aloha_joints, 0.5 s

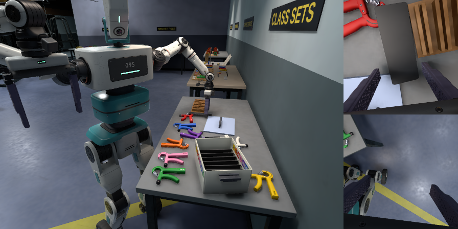R joints 15 117 11 121 -54 97 -147, 291 -369 386, 0 0 -100, 0 -100 0, 128. L joints 49 112 -101 89 -62 44 -12, 142 655 44, 3 -6 -100, -46 89 -7, 89. Torso joints 388. Base. Camera 889 -494 606, -64 65 -40, 72 70 -1
[0.860, 1.962, -1.757, 1.549, -1.075, 0.771, -0.211, 0.70, 0.256, 2.043, 0.186, 2.118, -0.937, 1.690, -2.571, 1.00, 0.388, 0.000, 0.000, 0.000]

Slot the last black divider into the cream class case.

[0.863, 1.889, -1.832, 1.496, -1.036, 0.698, -0.240, 0.70, 0.253, 2.046, 0.189, 2.119, -0.935, 1.688, -2.570, 1.00, 0.388, 0.000, 0.000, 0.000]
